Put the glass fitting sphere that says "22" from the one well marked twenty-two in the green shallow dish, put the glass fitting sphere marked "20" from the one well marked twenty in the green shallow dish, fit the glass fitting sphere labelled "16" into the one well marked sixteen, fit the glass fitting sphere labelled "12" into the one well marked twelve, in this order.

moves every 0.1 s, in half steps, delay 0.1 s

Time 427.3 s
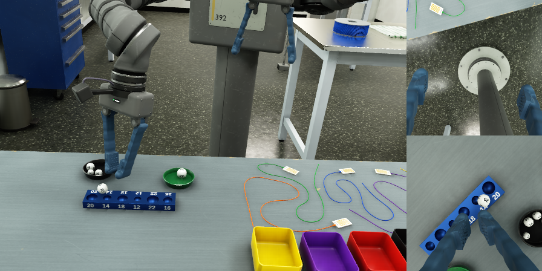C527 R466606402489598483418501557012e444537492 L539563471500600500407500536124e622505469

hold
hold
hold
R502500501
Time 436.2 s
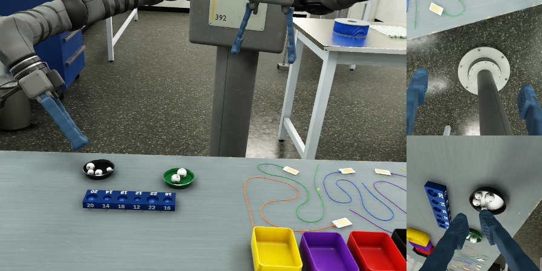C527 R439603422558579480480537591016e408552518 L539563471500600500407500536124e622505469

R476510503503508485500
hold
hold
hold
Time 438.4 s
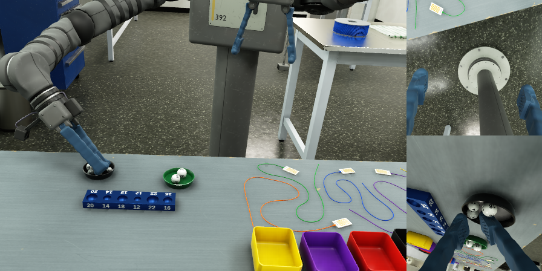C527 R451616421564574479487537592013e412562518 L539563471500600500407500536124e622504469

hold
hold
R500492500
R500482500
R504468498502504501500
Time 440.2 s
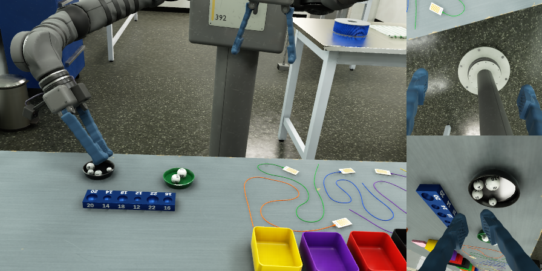C527 R452609419551580469510530595019e407559522 L539563471500600500407500536124e622505469

R491494499512544511500
R491494499512544511500
R491494499511544512500
R493494500511544512500
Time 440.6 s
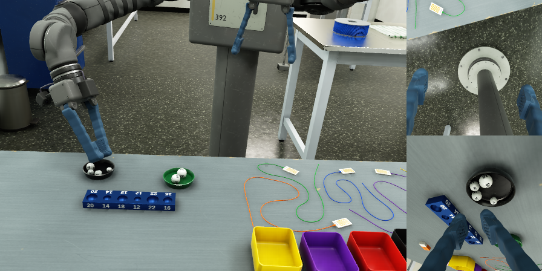C527 R451608419539585464530525592019e405558523 L539563471500600500407500536124e622505469

R492494497511544512500
R493496500511544512500
R493494500511544512500
R493494500511544512500
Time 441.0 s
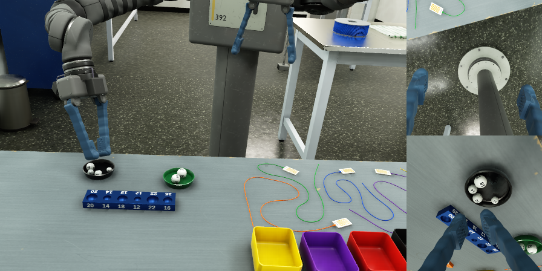C527 R450607418523589461551523583019e406555522 L539563471500600500407500536124e622504469

R491494499511544512500
R491494499511544512500
R492494501511544512500
R492494501511544512500
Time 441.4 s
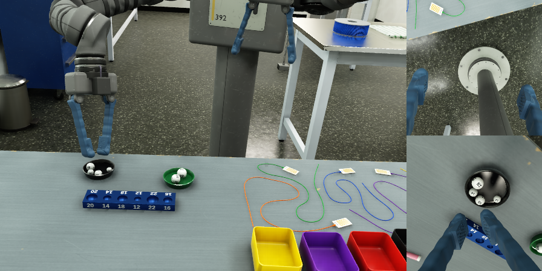C527 R448606418507593463569522568019e408552518 L539563471500600500407500536124e622504469

R492494501511544512500
R492494501511544512500
R493494503511542512500e535462461
R492494501511542512500e539452459
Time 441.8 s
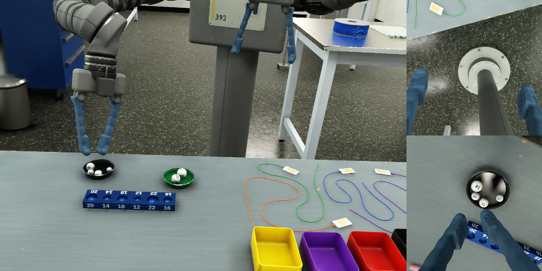C527 R447605419491595469583524550019e413548512 L539563471500600500407500536124e622504469

R492492501511544512500e541448458
R493492503511544512500e549454458
R493492503511544512500e552458461
R493492503511542512500e554462462
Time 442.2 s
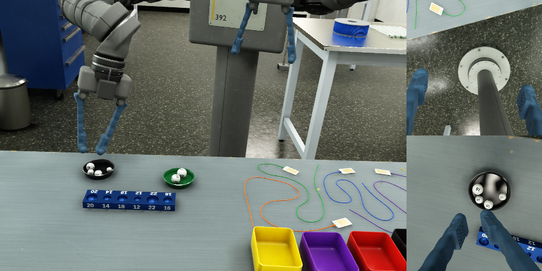C527 R445604419477595481592528526019e421538504 L539563471500600500407500536124e622504469

R493494503511538512500e554468465
R495496504508532510500
R496496502507524507500
R497498500504514505500
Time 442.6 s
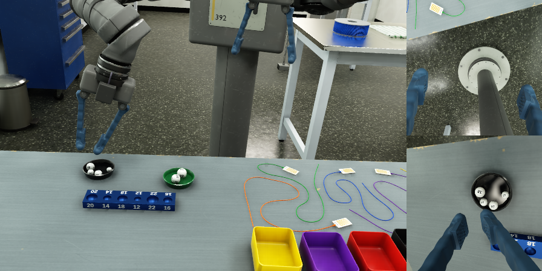C527 R444603420468594492594533509019e428534500 L539563471500600500407500536124e622504469

hold
hold
hold
R499516494
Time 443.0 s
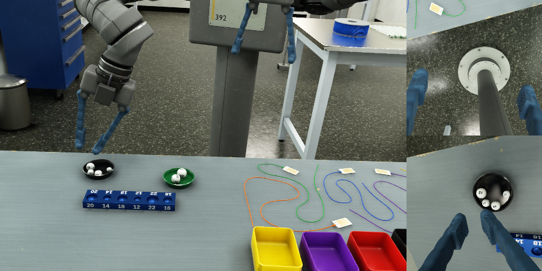C527 R444603420466594495594534504019e431534498 L539563471500600500407500536124e622504469

R501530488
R500544486
R500546486
R501542491
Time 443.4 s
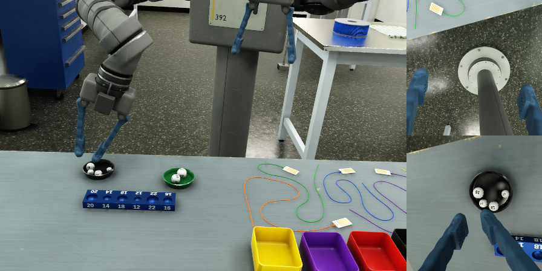C527 R444608418466594495594534504019e433536497 L539563471500600500407500536124e622504469

R499534494
R501526498e503508500
R500518500
R499510504
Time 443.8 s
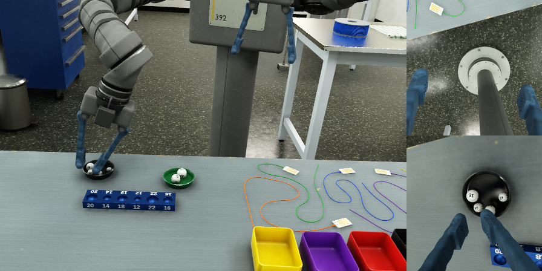C527 R444614417466594495594535504019e435540496 L539563471500600500407500536124e622504469

R499504512
R500502522
R498500530
R499500533
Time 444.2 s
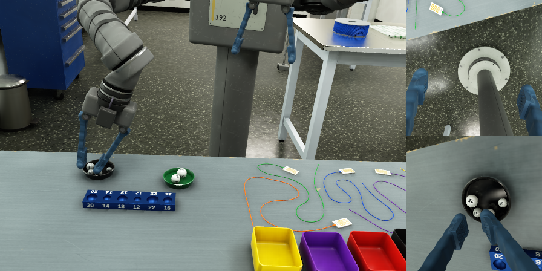C527 R444614419466594495594535504019e433540497 L539563471500600500407500536124e622505469

R498500530
R498500520
hold
R500494503
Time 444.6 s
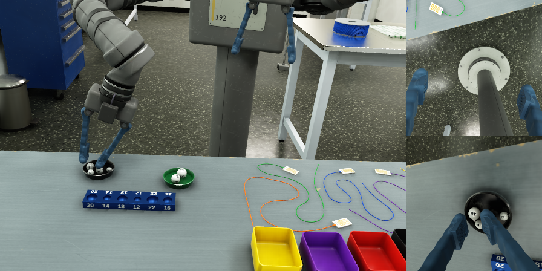C527 R444614424466594495594535504019e428539500 L539563471500600500407500536124e622505469

R500488500503496500500
R500486500506490502500
R500490500511482505500
R503492500514474508500
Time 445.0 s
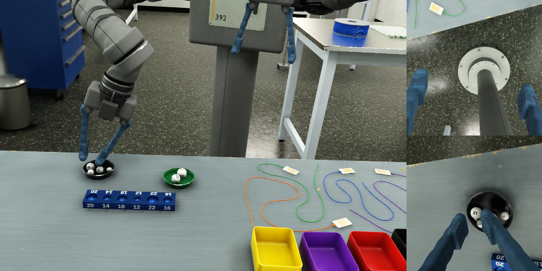C527 R444613424465594496593535507019e428538500 L539563471500600500407500536124e622505469

R503492500518468510500
R503492500519464511500
R504492501521462512500
R504492501521462512500
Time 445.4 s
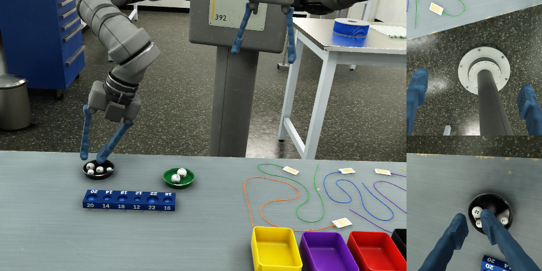C527 R444611424461592498588538528019e431535498 L539563471500600500407500536124e622504469

R504492501521460512500
R504494501521460512500
R506494499522460510500
R506494499522460510500
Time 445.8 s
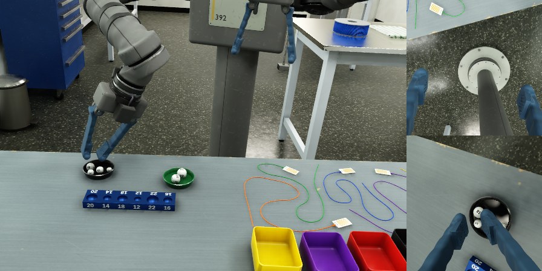C527 R445610424454589499575539553019e435532496 L539563471500600500407500536124e622504469

R506496499522460510500
R506494499521460512500
R506494499521460512500
R506494499521462512500
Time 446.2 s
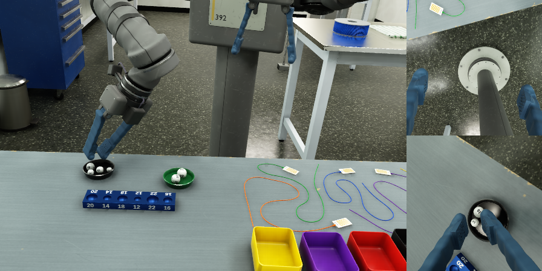C527 R446609424449586499558535573019e439530494 L539563471500600500407500536124e622504469

R508496499521462512500
R508496499521462512500
R507498500519464511500
R506498499516470509500
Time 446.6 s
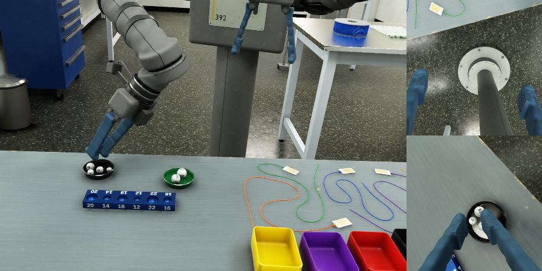C527 R447609424443582497537529588019e443527493 L539563471500600500407500536124e622504469

R503500500513478506500
R501500498
hold
hold
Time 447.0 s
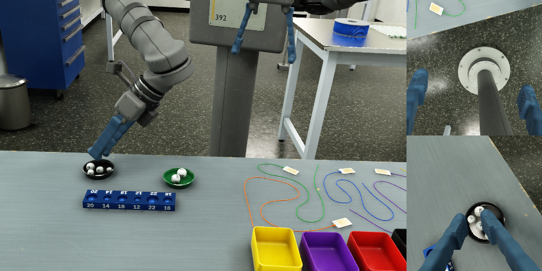C527 R448609424441580495525524594019e444526492 L539563471500600500407500536124e622504469

hold
R496508499503494502500
R491516499505488506500
R491524499506484509500
R493526500506484509500
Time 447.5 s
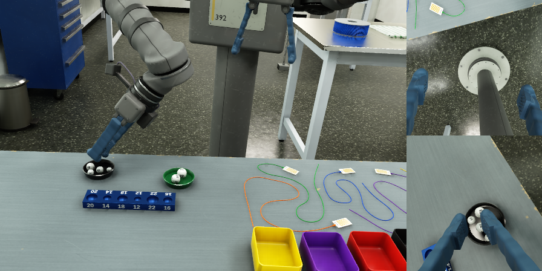C527 R447610423440580495522522595019e445527492 L539563471500600500407500536124e622505469

R496528499505488506500
R496530499
R498526499502496501500
R500518500
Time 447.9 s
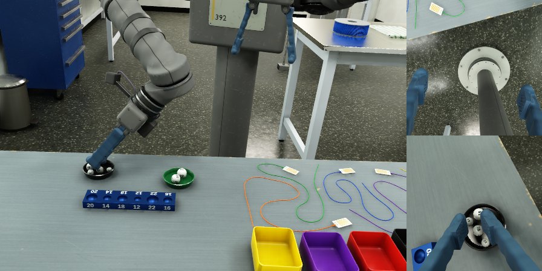C527 R446614423437577493513520597019e446529492 L539563471500600500407500536124e622504469

R500510500
hold
hold
R500500500500500500491
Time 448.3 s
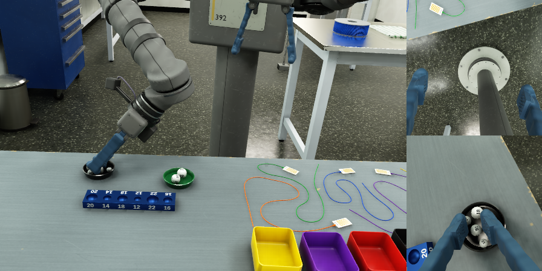C527 R446617423437577492513520597019e446531492 L539563471500600500407500536124e622504469

hold
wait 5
R500500500500500500496
hold
hold
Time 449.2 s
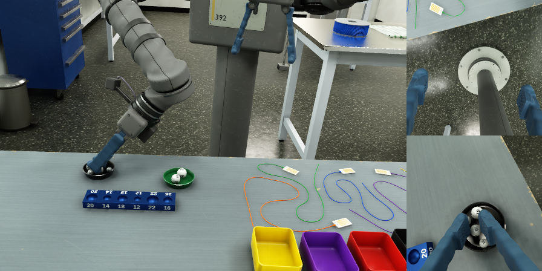C527 R446617423437577492513520597013e446531492 L539563471500600500407500536124e622505469

R500492500
R500482500500498500500
R505464496502494501500
R514454490503488502500
R534450475505478503500
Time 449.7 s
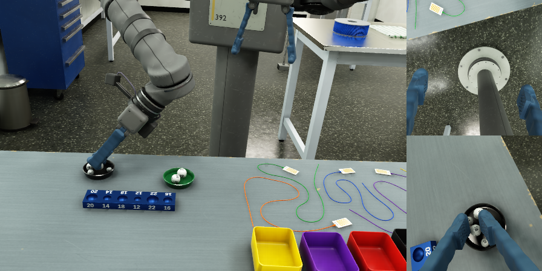C527 R446613423437577491510520598013e445529492 L539563471500600500407500536124e622505469

R555454463509468504500
R573464451509462504500
R585474445511456505500e558498487
R588482440511454505500
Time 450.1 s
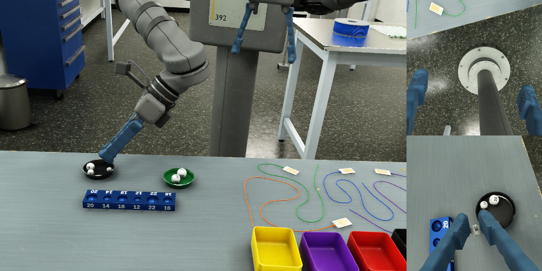C527 R457605415438576482489514598013e453524490 L539563471500600500407500536124e622504469

R591488439511454505500
R592496438511454505500
R593502440509454504500
R590506441509454504500
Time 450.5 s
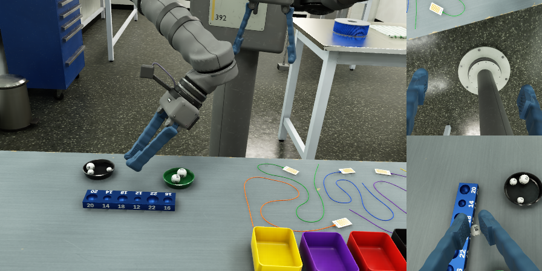C527 R471604406441576473466507594013e462525488 L539563471500600500407500536124e622504469

R582510445509456504500
R567516456508464503500
R546518469505474503500
R525514481502484501500
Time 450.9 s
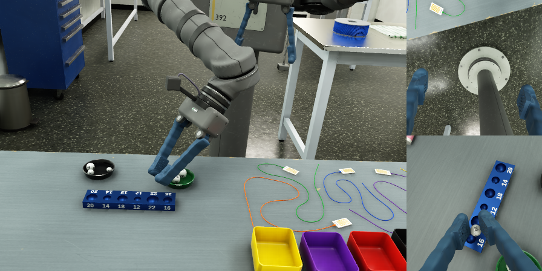C527 R484606398447577464445501583013e474530487 L539563471500600500407500536124e622504469

hold
R502502497
hold
hold
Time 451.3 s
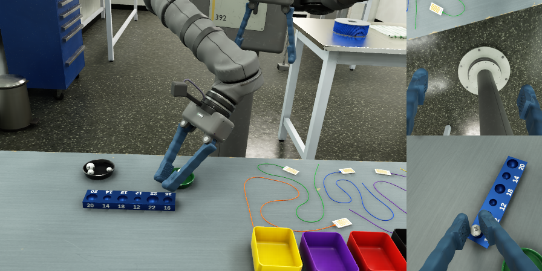C527 R487607396448577462440500580013e476532487 L539563471500600500407500536124e622504469

R500514500
R500526500
R500536503
R500536503
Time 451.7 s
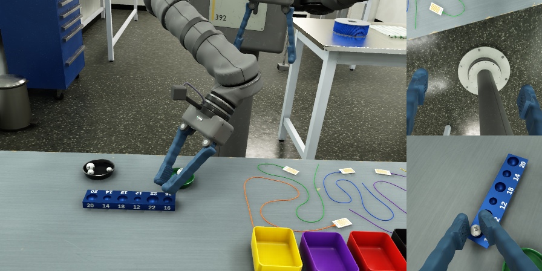C527 R487610396448577462441500580013e477533487 L539563471500600500407500536124e622505469

R499528502
R500520500500500500510
R501512498500500500507
hold
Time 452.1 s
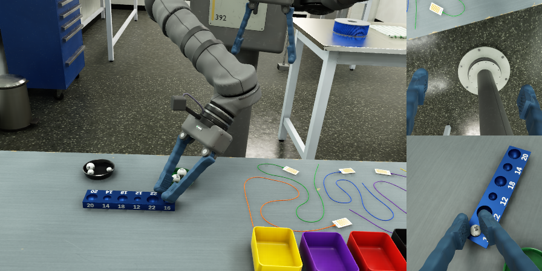C527 R486614396448577462441500580013e478537488 L539563471500600500407500536124e622504469

hold
R500500500
hold
hold
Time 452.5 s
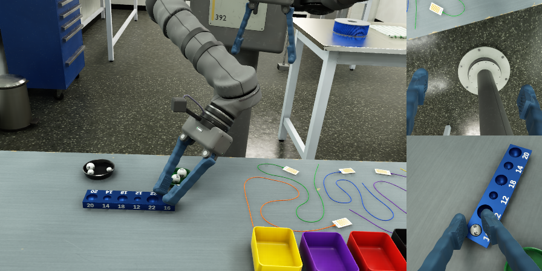C527 R487615396448576462441500580020e478537488 L539563471500600500407500536124e622504469

hold
R500486500
R499472502501502498495
R488456506501508491500
R477450516503516482500
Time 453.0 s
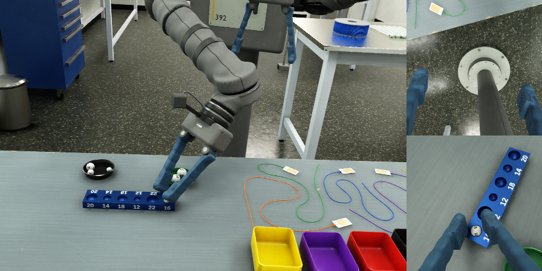C527 R487612396448577462441500581020e478536488 L539563471500600500407500536124e622504469

R458450525504524473500
R449458535506528467500
R438466540507532466500e397468511
R434474542506532463500
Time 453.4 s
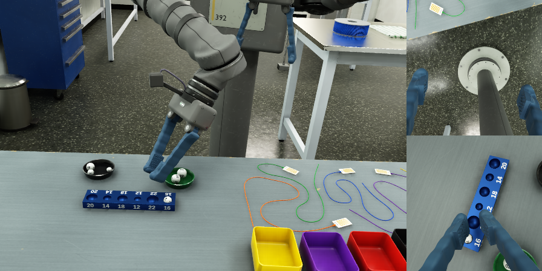C527 R480604401456585470453507588015e467528488 L539563471500600500407500536124e622505469

R431480542506532463500
R431482542506532463500
R431484542508532464500
R431488542508534464500
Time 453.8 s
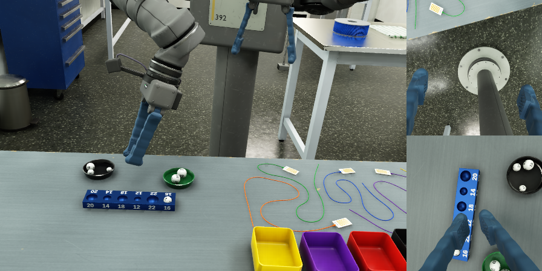C527 R468600408471593480472512595015e448524491 L539563471500600500407500536124e623505469

R430490544508532464500
R430494544505532465500
R431498542505532465500
R438502540506530467500
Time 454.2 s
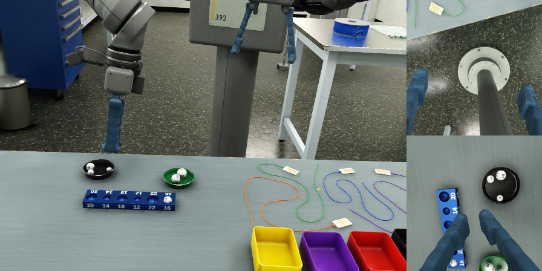C527 R456599415488598487493512599015e432524498 L539563471500600500407500536124e623505469

R451508532507524473500
R465512522504518481500
R480510511
R489506505501506496500
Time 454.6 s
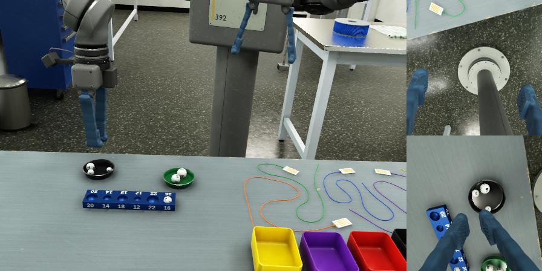C527 R448600420501600490509509599015e420527504 L539563471500600500407500536124e623505469

hold
R500500500501500498500
hold
hold
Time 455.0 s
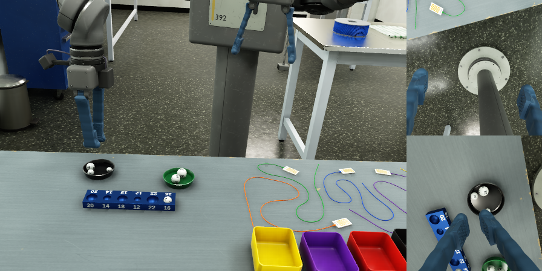C527 R448600420503600491510509599015e419528505 L539563471500600500407500536124e622505469

hold
R507516500
R516532499
R526548498
R527552497
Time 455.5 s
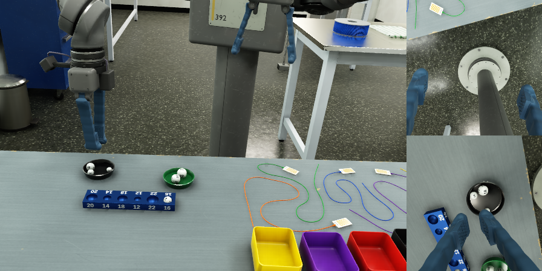C527 R449603420503600491510509599015e420529505 L539563471500600500407500536124e622504469

R526552498
R518548498
R513542499
R507534500
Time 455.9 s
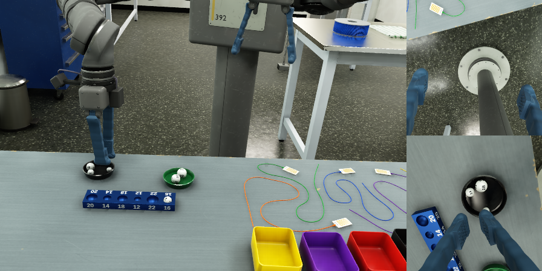C527 R453611420503600491510508599015e422534503 L539563471500600500407500536124e622504469

R503526500
R500518500
R496510499
R490504500
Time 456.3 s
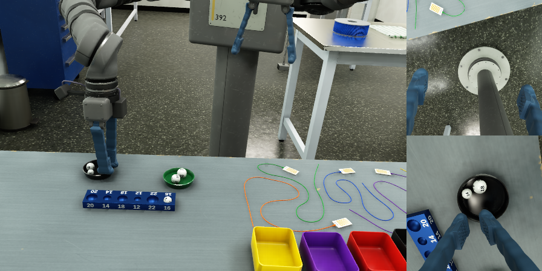C527 R454616420503600491510509599015e423537503 L539563471500600500407500536124e622504469

R484502501
R479502502
R476502503
R479500502
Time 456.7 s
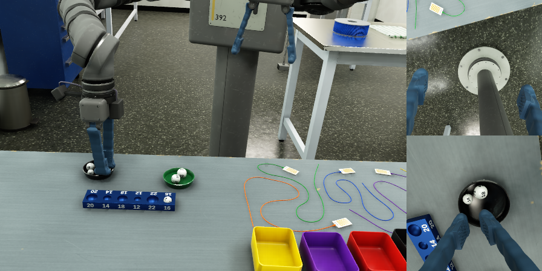C527 R452617420503600491510509599015e422537503 L539563471500600500407500536124e622504469

R484500501
hold
R497494500500500503500
R500486500501500506500
